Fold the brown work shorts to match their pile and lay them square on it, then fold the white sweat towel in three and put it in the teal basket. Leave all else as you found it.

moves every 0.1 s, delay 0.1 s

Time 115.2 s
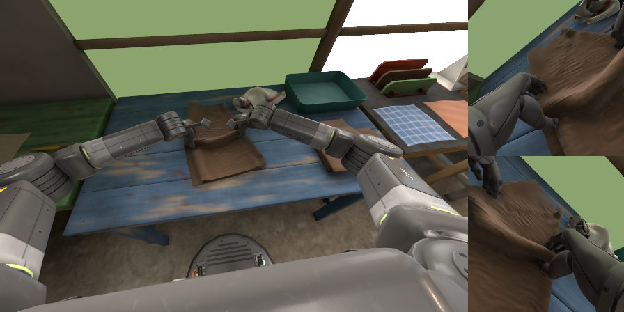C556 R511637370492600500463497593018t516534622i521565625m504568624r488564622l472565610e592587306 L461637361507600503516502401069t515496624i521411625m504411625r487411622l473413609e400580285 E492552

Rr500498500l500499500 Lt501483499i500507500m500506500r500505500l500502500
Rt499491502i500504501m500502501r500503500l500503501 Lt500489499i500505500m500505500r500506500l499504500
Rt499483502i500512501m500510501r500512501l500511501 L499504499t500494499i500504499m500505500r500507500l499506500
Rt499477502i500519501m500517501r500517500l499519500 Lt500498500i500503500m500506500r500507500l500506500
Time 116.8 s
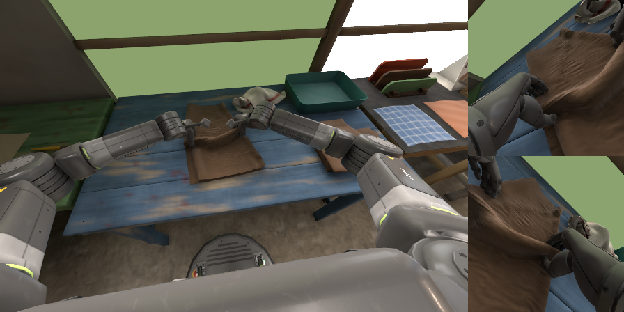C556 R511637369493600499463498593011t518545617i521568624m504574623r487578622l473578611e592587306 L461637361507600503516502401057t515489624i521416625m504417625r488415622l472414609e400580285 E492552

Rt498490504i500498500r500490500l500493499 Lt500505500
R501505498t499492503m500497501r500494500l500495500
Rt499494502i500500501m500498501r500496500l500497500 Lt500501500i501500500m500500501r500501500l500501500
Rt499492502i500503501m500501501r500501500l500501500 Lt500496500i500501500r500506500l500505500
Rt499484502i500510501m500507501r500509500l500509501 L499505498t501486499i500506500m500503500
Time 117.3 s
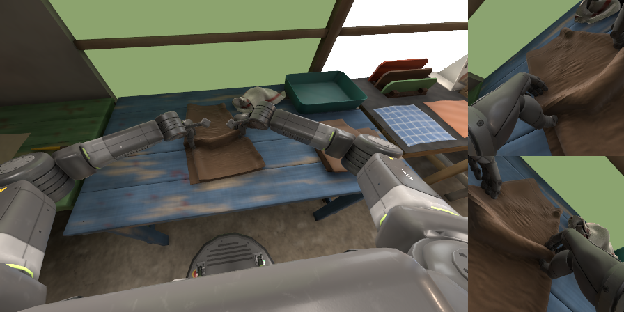C556 R511637370492600500463497593017t516536622i521566624m504569624r487566622l472568609e592587306 L461637361507600503516501401061t515491624i521415625m504416625r488414622l473413609e400580285 E492552

R502506497t499478502i500515501m500512501r500512500l501513500 Lt501477497i500511499m500505499r500505500
Rt499479502i500515501m500512501r500512500l501511499 Lt501477497i500512499m500507499r500504500l500502500
Rt499481501i500512500m500510501r500509500l500509499 Lt500487498m500507500r500506500l500505500
R501506498t499484501i500508500m499507501 Lt500498500m500507500r500508500l500508500
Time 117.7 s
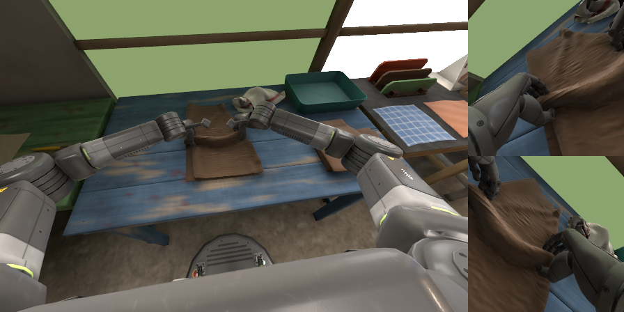C556 R511637370492600500463498593046t516519624i521580625m504580625r487579622l473581609e592587306 L461637361507600503516502401033t516471622i521426625m504420624r488421621l473419609e400580285 E492552

R501506498t499486500i500506500 Lt499503501m500506500r500508500l500507500
R501505498t499489500 Lt499504501l500505500
R502505498i500501500 Lt499504502i500500501m500504501
Rt500503500m500501500r500497500l500496500 L499505497t499505502r500502500l500502500
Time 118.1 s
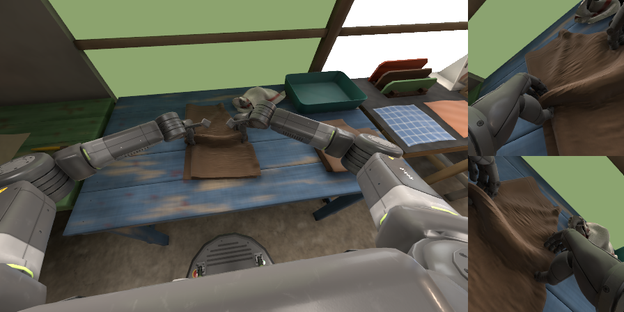C556 R511637370493600499463498593063t515507624i521586625m504584625r487583622l472585609e592587306 L460637361507600503516502401030t516472623i521428625m504424624r488429622l473427609e400580285 E492552

Rt501516499i500494500m500497500 Lr500503500
Rt501527497i500488499m500494499 Lt499503501m500504500r500503500l500503500
Rt502533494i500484499m500492499 Li500501500r500503500
Rt501523495m500492499r500497500l500498500
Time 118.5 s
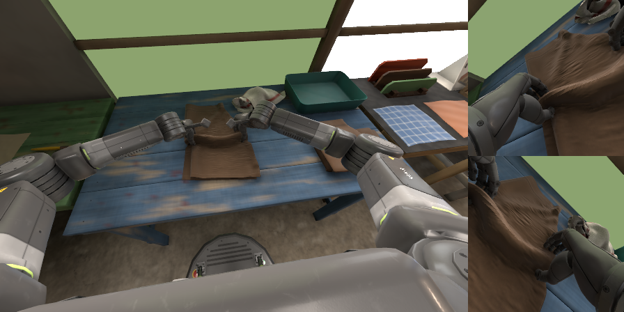C556 R511637369493600499463498593048t515518624i521581625m504581625r487580622l472581609e592587306 L460637361507600504516502401031t516473624i521428625m504425625r488431622l473429609e400580285 E492552

Rt500507498i500494499m500496500 L499505497t499505500i500499500m500502500r500499500l500498500
Rt499488503i500502500m500502501r500500499l500501500 Lt499509500i500494500m500497500r500493500l500492500
Rt499477505i500507501m500505502r500503500l500503500 Lt499513501i500491500m500494500r500489500l500489500
Rt499478504i500507501m500506502 Lt500512501i500492500r500489500l500490500
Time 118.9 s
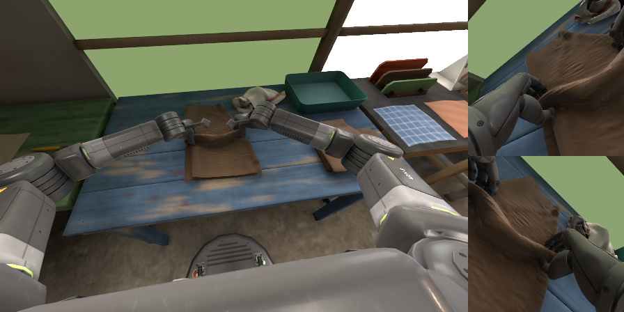C556 R511637370493600500463498593024t516535621i521573624m504575624r487578622l472580609e592587306 L460637361507600503516502401033t515475623i521427625m504425625r488430622l472428610e400580285 E492552

Rt499481502i500507501m500506501 Lt500511501i500494500m500495501r500491500
Rt499485501i500505501m500505501 Lt500510500i500496500m499496501
Rt499488500i500504500 Lt500510500i500497500r499496500
Rt499491500
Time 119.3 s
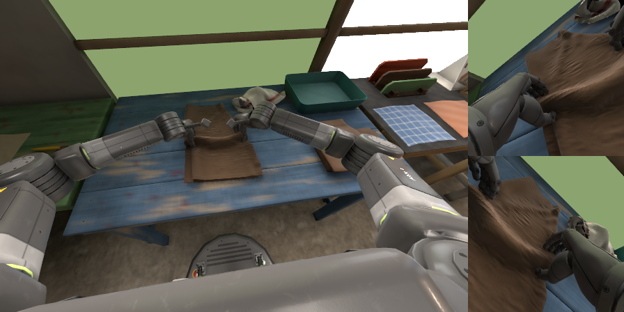C556 R511637370493600499463498593053t515512625i521581626m504581625r487581622l472582609e592587306 L460637361507600503516502401050t515485624i521419625m504420625r488418622l472418610e400580285 E492552

Lm500497501
Rt500502500i500499500m500501500r500497500l500497500 Lr500499500
Rt501513500i500494500m500498500r500495500l500495500
Rt501523497i499490499m500495499 Lt500495500i500502500m500501500r500506500l500504500
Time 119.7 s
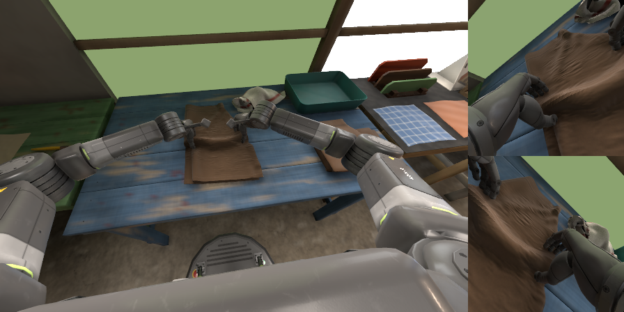C556 R511637370493600499463498593057t515509624i521581625m504581625r487579622l472581609e592587306 L460637361507600503516502401055t515489624i521418625m504420625r487417622l472418610e400580285 E492552

Rt502528495i499487498m500493499 L499504499t500489500i500505500m500502500r500507500
Rt501518497m500493500r500496500l500496500 Lt501485499i500507500m500503500
Rt500504500i500494500m500494500r500494500l500494500 Lt500488499m500503500r500504500l500502500
Rt499497501m500495500r500493500l500493500 Lm500504500r500505500l500504500
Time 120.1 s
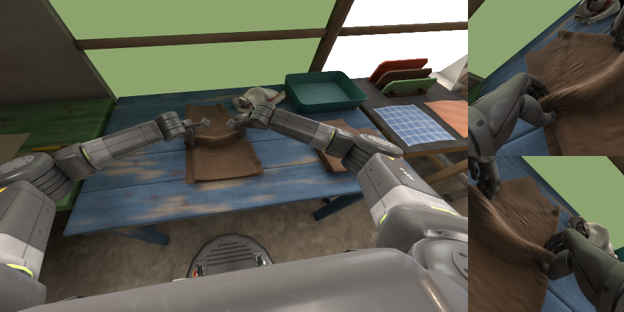C556 R511637370493600499463498593023t517534621i520570624m504574624r487574622l472576609e592587306 L460637361507600503516502401043t516480624i521423625m504422625r487423622l472422610e400580285 E492552

Rt499495502m500496501r500494500l500494500 Lt500498500i500503500m500504500r500506500l500505500
Rt499495502r500495500l500496500 Lt500500501i500502500l500504500
Rl500497500 Lr500503500l500503500
Rm500497500r500497500l500497500 Lm500502501r500502500
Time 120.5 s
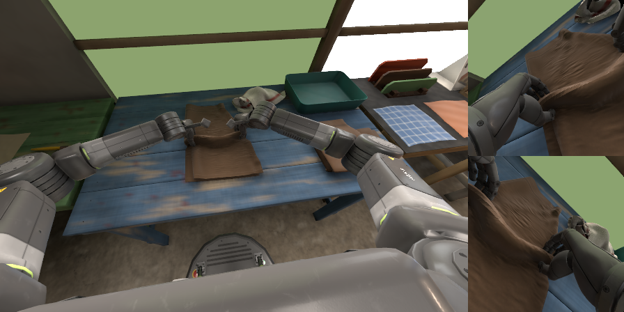C556 R511637370492600500463497593025t516530623i521568625m504571625r487566622l472568609e592587306 L460637361507600503516502401037t516478624i521426625m504425625r487429622l472427610e400580285 E492552

Rt500497500 Li500501500r500502500l500502500
Lm500503500r500502500
Rt499495501i500501501m500499500r500501500l500501500 Lt500501500m500502500r500501500l500500499
Rt499491502i500505501m500503501r500507500l500508500 Lt499504500i500498500m500499500r500496500l500495500
Rt499488501i500509500m500507500r500511500l500513500 Lt499506500i500496500m500497500r500492500l500491500
Rt500488501i500509500m500508500r500511500l501512500 Li500496500m500497500r500492500l500492500
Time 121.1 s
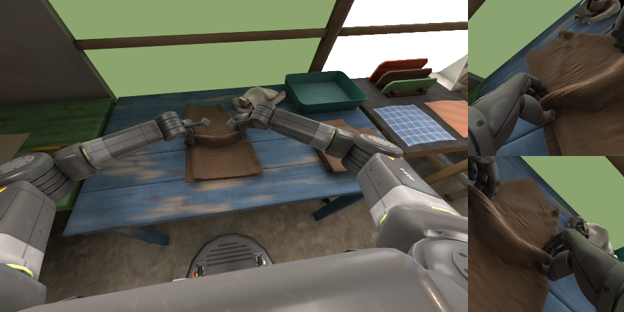C556 R511637370493600500463498593028t515527624i521569625m504571625r487567622l472569609e592587306 L460637361507600503516502401037t516478624i521426625m504425625r487430622l472427609e400580285 E492552

Rt500489500i501508500m500507500r500508500 Lt500506500i500496500m500497500r500493500
Rt500490501i501506501m500505501 Lt500506501m500497501r500495500
R501504498t499491501 Lt500506501
Rt499496501i500502500r500498500 Lt499503501r500499500l500501500
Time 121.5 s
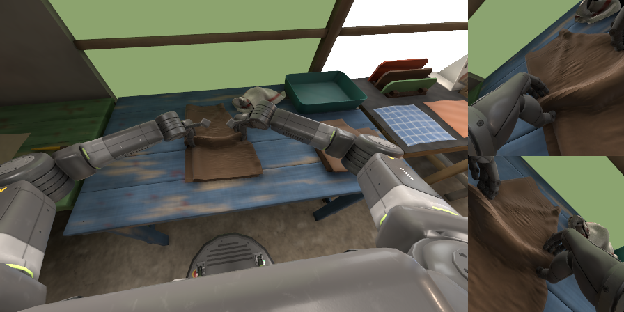C556 R511637370493600499463498593045t516518624i521578625m504578625r487578622l473580609e592587306 L460637361507600503516502401044t515482624i521422625m504423625r487421622l472420609e400580285 E492552

Rt500503500i500499500m499500500r500495500l500495500 Lt500497500i500501500m499500500r500506500l500506500
Rt500512498i500494499m500497499 Lt500489499i500505500m500502500r500507500
R500504499t501521496i499489499m500495499 L499504498t501483497i500509499m500504499
Rt502527494i499486498m500493499r500498499 Lt501481496i500510499m500505499r500503500
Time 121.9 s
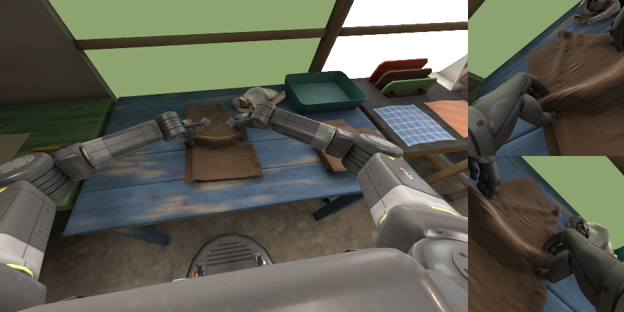C556 R511637369493600499463498593040t515522624i521576625m504577624r487574622l473576609e592587306 L460637361507600503516501401040t515479624i521425625m504423625r488426622l472425609e400580285 E492552

Rt502525492i499485497m500492499r500497500l500497500 Lt501480495i500511498m500508499r500504500l500503500
Rt501513496i500489498m500493500r500495500l500494500 Lt501489497i500507499r500505500l500504500
R501503498t500502500i500494499m500495500r500494500l500493500 Lm500507500r500505500l500505500
R502504498t499496503i500496500m500497501r500494500l500494500 Lt500499500i500501500r500505500l500504500
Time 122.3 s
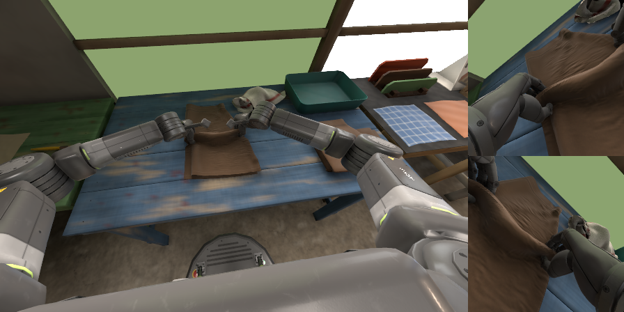C556 R511637369493600499463498593009t517544618i520566624m504570624r487571622l473573609e592587306 L460637361507600503516502401016t516463621i521435624m504428624r488429622l472428609e400580285 E492552

Rt499494503i500498500r500495500 Lt499502501i500500501r500504500l500503500
Rt499494503l500497500 L500504499t499503502i500499501m500502501r500504500l500503500
Rt499495502i500500501m500499501l500499500 Lt499503502
R502505498t499490502i500503501m500501501r500502500l500502500 Lr500504500l500502500
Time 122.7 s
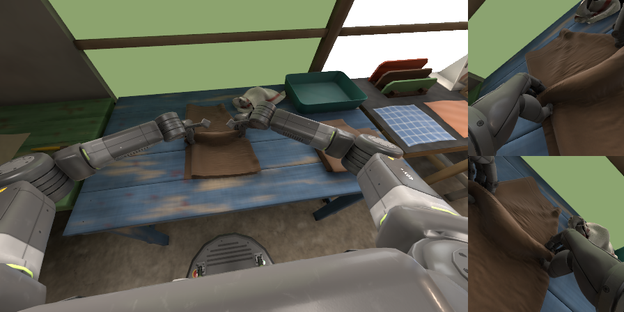C556 R511637370492600500463497593014t516537622i521565624m504568624r487564622l473566609e592587306 L461637361507600503516502401017t516466622i521435625m504432624r488434622l472433609e400580285 E492552

Ri500501501m500499501 Lt500497499i500502500m500503500l500502500
Rt499494502m500500501r500499500l500500499 Lt500495499i500503500
Rt500497501m500501500l500497500 Lt501487496i500507498m500505499r500503499l500502500
R501505498t501508498i500496499m500498499r500496500 L499504498t502482494i499510497m500507499
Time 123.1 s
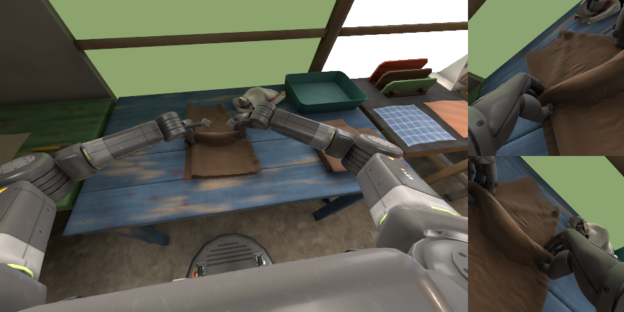C556 R511637370492600500463497593019t515532624i521565625m504568625r487565622l473567609e592587306 L461637361507600503516502401015t516465623i521437625m504433625r487436622l472435609e400580285 E492552

Rt502517494i500491497m500495498l500497500 Lt501485495i499508498r500503499
Rt502522492i500488496m500493498 Lm500505499r500503500l500502500
R502504498t503527487i499484494m500492498 Lt502481492i500510497m500506498r500504500
Rt503527485i499482493m500492498 Li500511496m500506498l501502500
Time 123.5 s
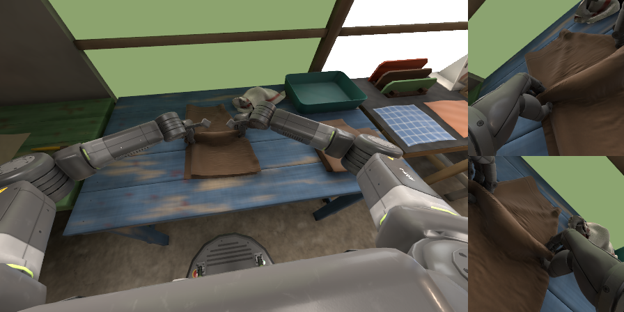C556 R511637370493600500463498593006t517542621i521562624m504564623r487562622l472564609e592587306 L461637361507600503516502401008t516462622i520439624m504437624r487437622l472437609e400580285 E492552

Rt503527485i499481493m500492498r500498500l500499500 Lt504470484i500517493m500509497
Ri500480493m500492498l500498500 Lt504469484m500510497l500501500
R502505499t504527485m500491498r500497500 Lt504469483i499518493r500503499l500501500
Rt504528484i500479492m500491497l500498500 Lt504469483m501510497r500504499l500502500
Ri499479492m501490497r500497499l500498500 L499504499t504468482i498519492m501510496r500505499l500502500
Rt503529484i499478492r500497499 Lm500511496l500502500
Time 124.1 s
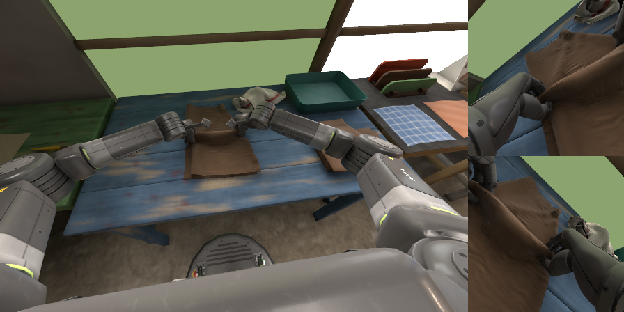C556 R511637370492600500463497593004t517543621i520562625m504562624r487561622l472561609e592587306 L461637361507600503516502401004t516459622i522440624m504439624r487440622l473440609e400580285 E492552

L499503499i498520492
R502505498t504530483r500497500l500499500 Ll500501500
Ri500478491m500490496 L498504499t504467482r501504499l500501500
Rr500497499l500499500 Lt505467481l500501500
Ri501477491l500499500 Lt505466481i500521492m501511496r501504499l500501500
hold
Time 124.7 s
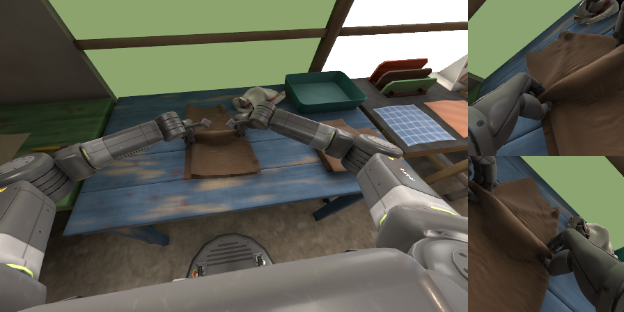C556 R511637370492600500463497593003t516543621i519562625m504561624r487558622l472559609e592587306 L461636361507600503516502401004t516459622i520441625m503440625r487441622l472442609e400580285 E492552

Rt503531482 Li499521491r500505499l500501500
Rt501532482r501497500l500499500 Lt505465480i498521491m501512495l500502500
Ri492479491m500490496 Lt505465480r500505499
Li504521491
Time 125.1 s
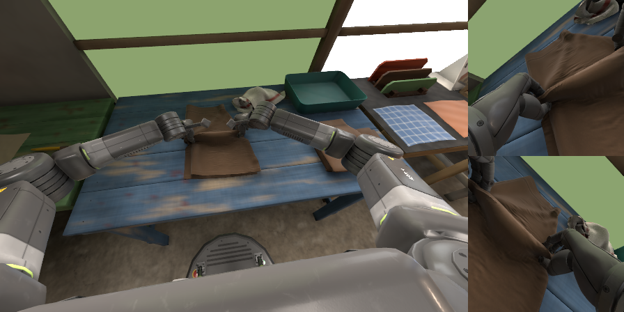C556 R511637370492600500463497593003t520542622i527560625m505560624r487557622l472558609e592587306 L461636361507600503516502401003t514460623i516441625m503441625r487442622l472444609e400580285 E492552

hold
Ri500476491 Lr502508497
R503503500 L498503499
R503499500499501499500 L498499498
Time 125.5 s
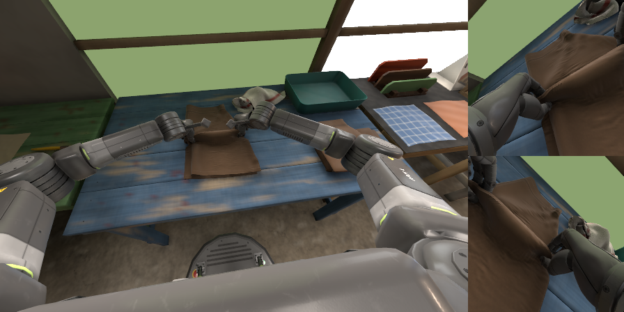C556 R511637369492600500463497593002t517543622i515561625m504559624r488556622l472558609e592587306 L461636361507600503516502401003t514460623i516441625m503441625r487444622l472445609e400580285 E492552

R503494500499502499500t503531482i504476490m501491497l500499500 L498494499
R503489500r500499500 L497489499
R502485499500502500500t502532481m500490496 L498485499
R500482498500502500500t500533481r500498499l500499500 L498482498
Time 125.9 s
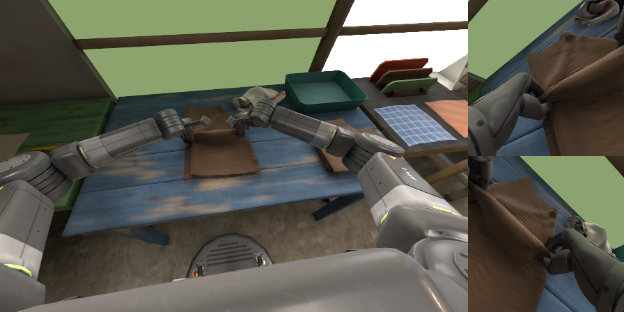C556 R512634369493600499464499593003t521543622i527560626m505560625r488556622l472557609e592586306 L460634360507600502516501401002t514459623i516441625m503442625r488445622l472445609e400579284 E492552

R500480499i492477490m500489495 L499481499t506465480
R500479500500502500500 L499479499
R501479500r500499500 L499479499
R501479499500502500500 L499478499i503522491
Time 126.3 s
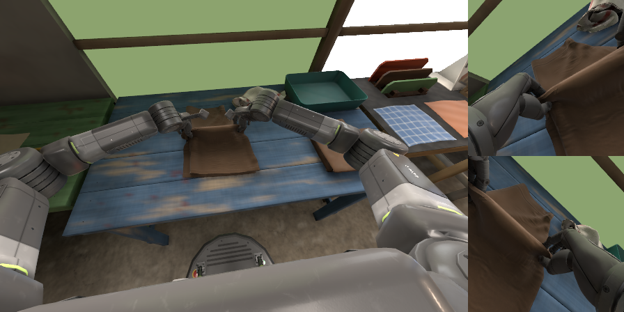C556 R511626369493600499467499594002t522543622i528560626m504560625r488554621l472556609e592583307 L460625360507600502516501401002t514459623i516441625m503442625r488446622l472445609e398575285 E492552

R501479499500502500500m501489495 L499479499
R501480499500502500500 L499480500
R501481500 L500483499t501463479i491519491m501511495r500504498l500501500e499489503
R501483500500501500500 L500484499i490518492
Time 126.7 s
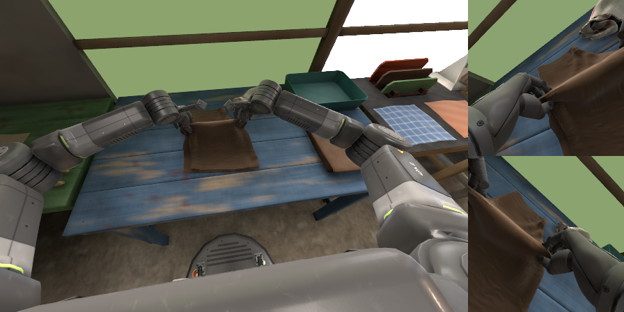C556 R512619369493600499470499595002t522543622i528560626m504560625r488554622l472556609e592581308 L460619360507600502517501401002t520460623i530444625m503442625r488448621l472445609e398572285 E492552

R500486499500501500500 L500485499
R500487499500501500500 L500487499i492521490
R500490499500501500500 L500490499i491521491m502512495l500501500
Li490520491
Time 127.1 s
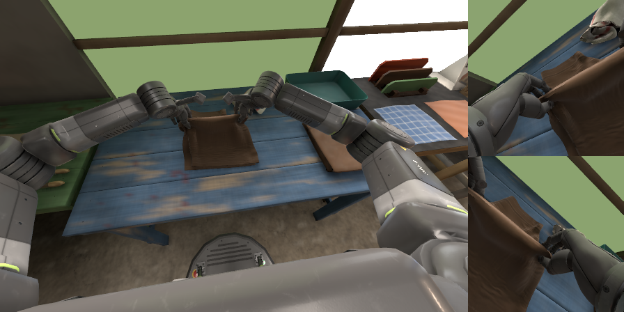C556 R512613369493600499471499596002t522543622i528560626m504560625r488554622l472556609e592578309 L460613360507600502516501401001t520459623i531444625m504442625r488448620l472446609e397569286 E492552

Lt501463478
hold
Li493522490
hold
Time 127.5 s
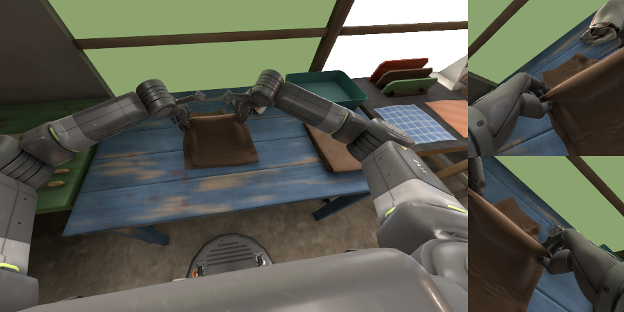C556 R512613369493600499471499596002t522543622i528560626m504560625r488554622l472556609e592578309 L460613360507600502516501401001t518459623i526442626m505443625r488449620l472447609e397568286 E492552

L500498499t503464479i496524489
hold
hold
L500499499
hold
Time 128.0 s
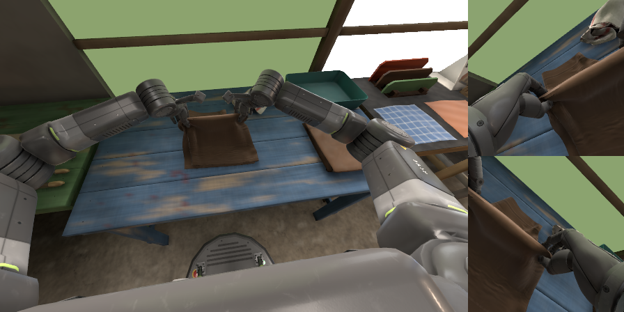C556 R512613369493600499471499596002t522543622i528560626m504560625r488554622l472556609e592578309 L460612360507600502516501401001t519457623i519440626m505443625r488449620l472447609e397568286 E492552

Li500526488
hold
hold
hold
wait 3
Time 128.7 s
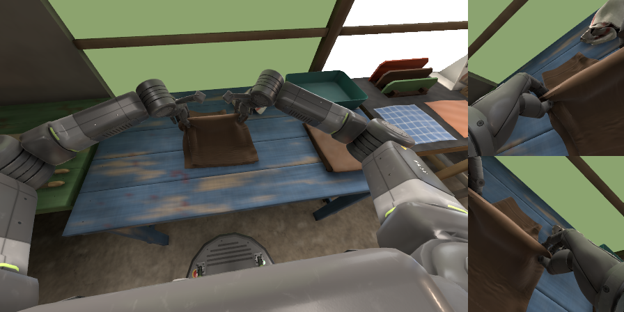C556 R512613369493600499471499596002t522543622i528560626m504560625r488554622l472556609e592578309 L460613360507600502516501401001t520458623i523440626m505442626r488449620l472447609e397568286 E492552

hold
R500494499 L500494499
R500489499e500492503 L500489499
R499485499 L500485499
R500484499 L500485500
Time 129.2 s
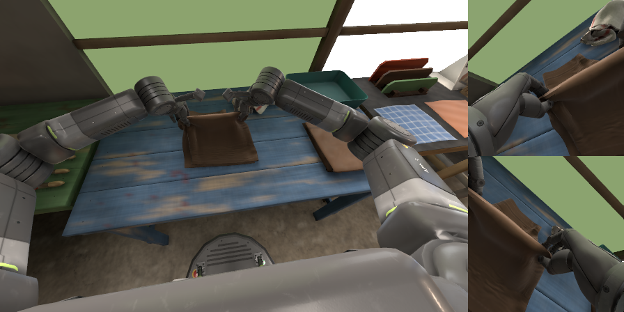C556 R512611369493600499471499596002t522543622i528560626m504560625r488554622l472556609e592577310 L460610360507600502516501401001t520458623i523440626m505442626r488449620l472447609e397568286 E492552

R500483500 L500484500
R500482501 L501483500
R499481500 L501480501
R499480500 L500479501
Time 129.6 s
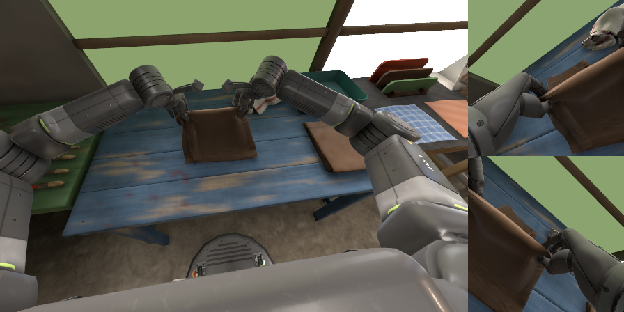C556 R512604369493600499471499596002t522543622i528560626m504560625r488554622l472556609e592574311 L460604361507600502516501401001t520458623i523440626m505442626r488449620l472447609e397565287 E492552

R499478501 L500478502
R499477502 L500477502
R500475502 L500476503e503486504
R500475502 L499475503
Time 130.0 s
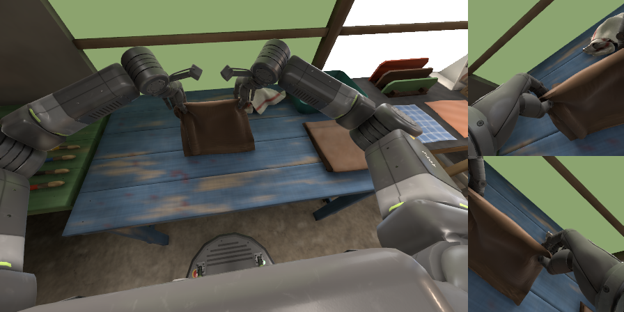C556 R511595370493600499471499596002t522543622i528560626m504560625r488554622l472556609e590569313 L460595362507600502516501401001t520458623i523440626m505442626r488449620l472447609e398560288 E492552

R500475502 L499474503
R500476503 L500475503
R499476503 L500477504
R499477504 L499477505
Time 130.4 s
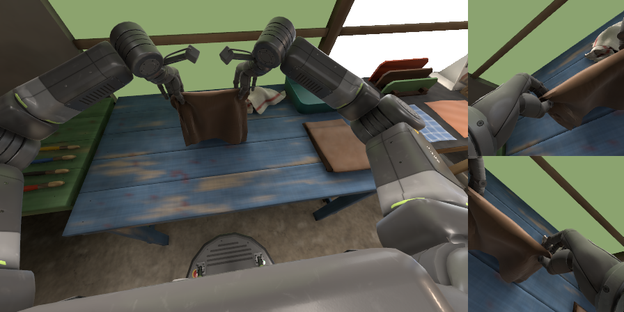C556 R511586372493600499471499596002t522543622i528560626m504560625r488554622l472556609e588564314 L460585364507600502516501401001t520457623i523440626m505442626r488449620l472447609e400555290 E492552

R499477504 L499478505
R499479504 L499479505
R499481505 L500480505
R499483505 L499483505
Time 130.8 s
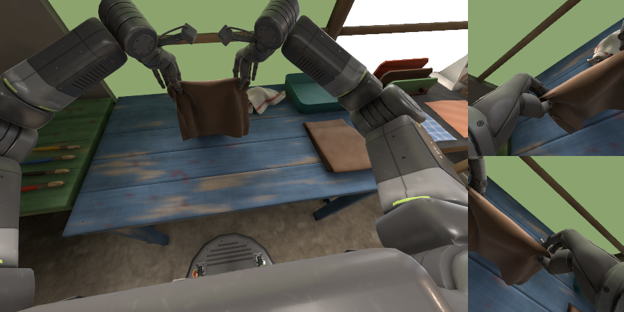C556 R511578374493600499471499596002t522543622i528560626m504560625r488554622l472556609e586560316 L459577366507600502516501401001t520457623i523440626m505442626r488449620l472447609e402552291 E492552

R500484504 L499484505
R500485504e496489502 L499486504
R500486504 L500486504
R500487503 L500487503
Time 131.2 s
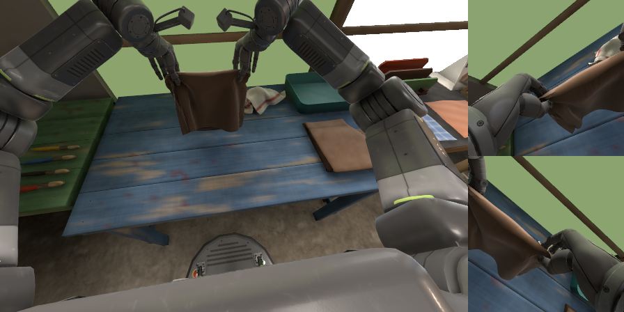C556 R511572376493600499471499596002t522543622i528560626m504560625r488554622l472556609e584556317 L459572369507600502516501401001t520458623i523440626m505442626r488449620l472447609e404549292 E492552

R500492501
L500496500
hold
hold
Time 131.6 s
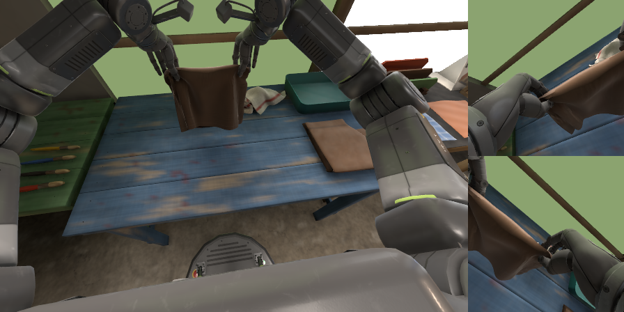C556 R511571377493600499471499596002t522543622i528560626m504560625r488554622l472556609e583555317 L459570369507600502516501401001t520457623i523440626m505442626r488449620l472447609e404548293 E492552

hold
hold
hold
B500499500
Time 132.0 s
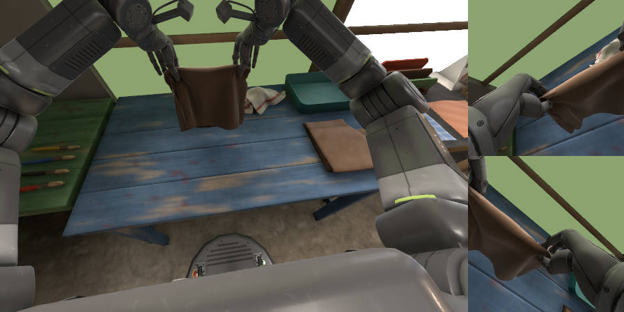C556 R511571377493600499471499596002t522543622i528560626m504560625r488554622l472556609e583555317 L459570370507600502516501401001t520457623i523440626m505442626r488449620l472447609e404548293 E492552

B499495500
B498488500
B497480500
B496473500
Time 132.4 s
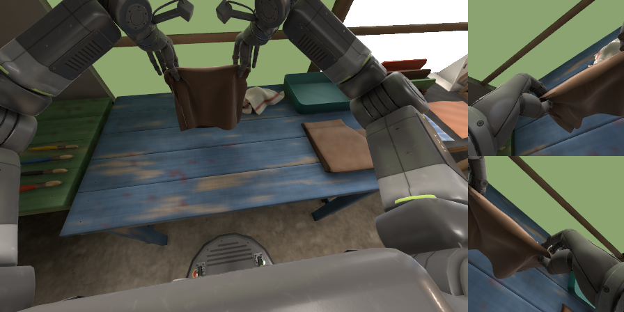C556 R511571377493600499471499596002t522543622i528560626m504560625r488554622l472556609e585555317 L459570369507600502516501401001t520457623i523440626m505442626r488449620l472447609e406548293 E492552

R504499499 L504498499 B495467500
B494461499
B493455499
B493450500
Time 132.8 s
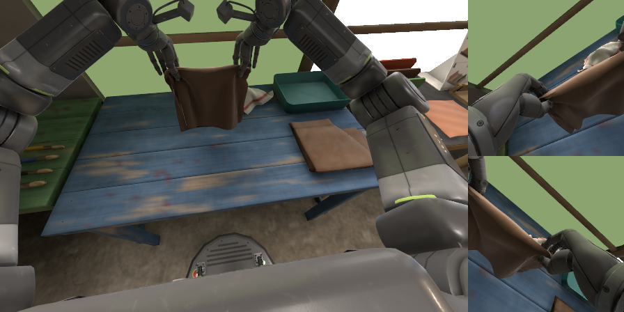C556 R511571377493600499471499596002t522543622i528560626m504560625r488554622l472556609e584555317 L459570369507600502516501401001t520457623i523440626m505442626r488449620l472447609e405548293 E492552

B492445500
B491441500
B490438500
B490436499
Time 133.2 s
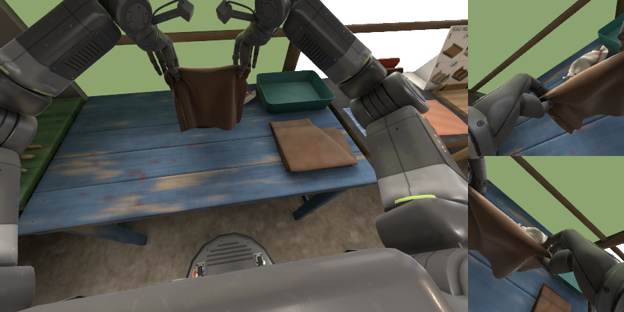C556 R511571377493600499471499596002t522543622i528560626m504560625r488554622l472556609e580555317 L459570369507600502516501401001t520457623i523440626m505442626r488449620l472447609e401548293 E492552

B490434499
B490432499
B490433500
B490433500
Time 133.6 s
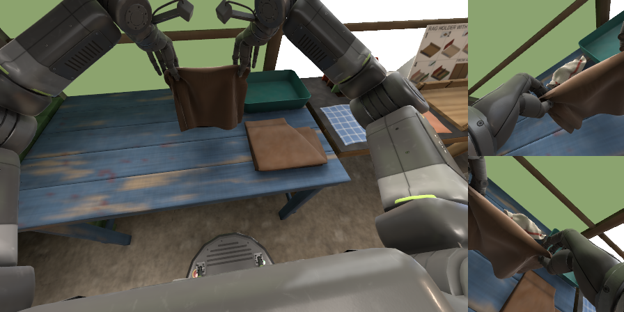C556 R511571377493600499471499596002t522543622i528560626m504560625r488554622l472556609e580555317 L459570370507600502516501401001t520457623i523440626m505442626r488449620l472447609e400548293 E492552

B490434500
B490436499
B491439499
B492443500
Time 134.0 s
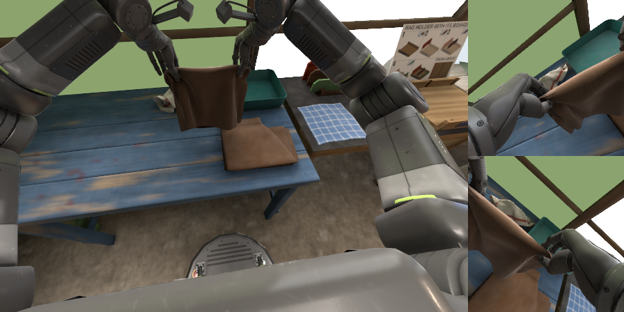C556 R510571377493600499471499596002t522543622i528560626m504560625r488554622l472556609e583555317 L459570370507600502516501401001t520457623i523440626m505442626r488449620l472447609e404548293 E492552

B492447500
B493452500
B494457500
B494463500
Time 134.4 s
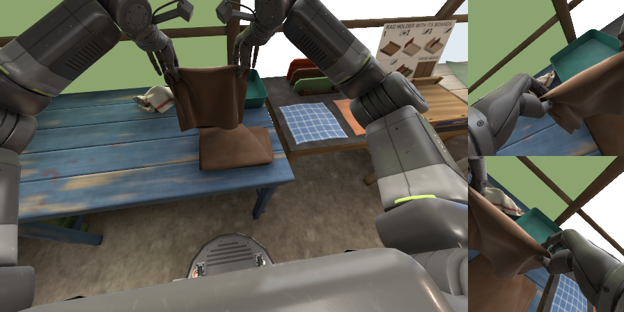C556 R510571377493600499471499596002t522543622i528560626m504560625r488554622l472556609e583555317 L459570370507600502516501401001t520457623i523440626m505442626r488449620l472447609e404548293 E492552

B495470499
B496476499
B497483500
B498490500
